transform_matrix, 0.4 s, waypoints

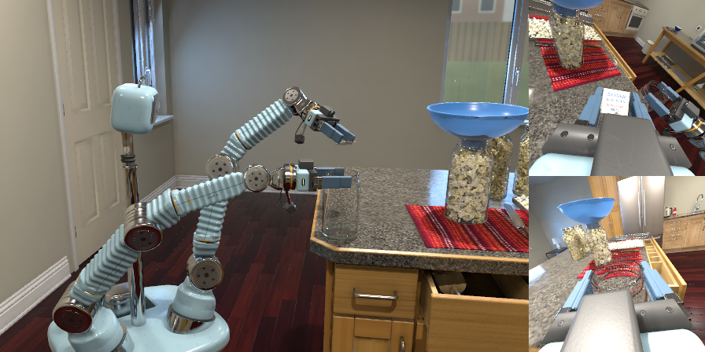R 526 357 1071, 56 83 0, 83 -56 0, 83. L 390 495 1141, 91 7 -41, 15 -98 16, 49. Camera 1384 -526 1382, -78 58 -25, 59 81 0
right matrix: 0.000 0.831 0.557 0.526 0.006 -0.557 0.831 0.357 1.000 0.003 -0.005 1.071; gripper: 0.083
left matrix: 0.384 0.146 0.912 0.390 0.205 -0.976 0.070 0.495 0.900 0.159 -0.405 1.141; gripper: 0.049

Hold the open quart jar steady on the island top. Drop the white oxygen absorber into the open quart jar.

right matrix: -0.001 0.831 0.557 0.525 0.006 -0.557 0.831 0.357 1.000 0.004 -0.004 1.072; gripper: 0.078
left matrix: 0.285 -0.301 0.910 0.479 0.014 -0.948 -0.318 0.402 0.958 0.103 -0.266 1.148; gripper: 0.045
